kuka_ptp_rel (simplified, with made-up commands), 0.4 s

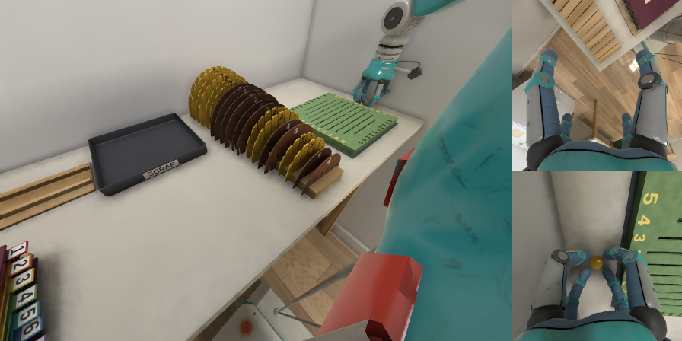R joints 8 91 -43 70 102 -56 -60, 274 -724 -6, -1 -4 -100, 78 63 -4, 30, tips 0 -22 124, 22 0 123, 0 22 123, -22 0 123. L joints 80 105 -58 110 -67 103 -62, 343 464 347, 0 1 -100, 0 -100 -1, 126, tips 0 73 123, 73 0 123, 0 -73 123, -73 0 123. Torso joints 476. Base. Head -45 46. Camera 133 -57 249, 49 -49 -72, -71 -71 0

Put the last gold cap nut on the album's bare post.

R: PTP_REL {A1 1.26, A2 -0.23, A3 -2.03, A4 -0.53, A5 0.58, A6 0.67, A7 -0.35}
L: PTP_REL {A1 0.08, A2 -0.15, A3 0.05, A4 -0.01, A5 -0.01, A6 0.12, A7 0.16}
